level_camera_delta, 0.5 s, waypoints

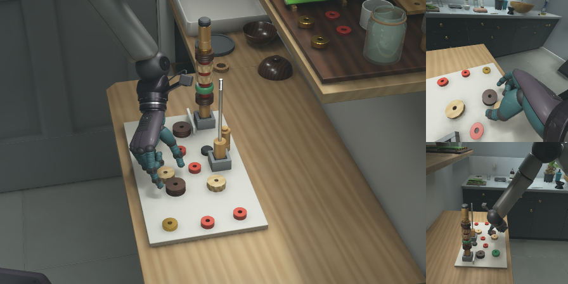R -87 1006 1173, 42 87 -25, -52 0 -86, 44, tips 15 6 125, 15 87 126, 6 44 75, -10 40 66, -21 39 59. Base. Camera 1061, 0 62 79, 100 -1 0

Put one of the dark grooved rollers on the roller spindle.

R511526490500500500488t499507500i500491500m500500500r500500500l500500500 B499500500
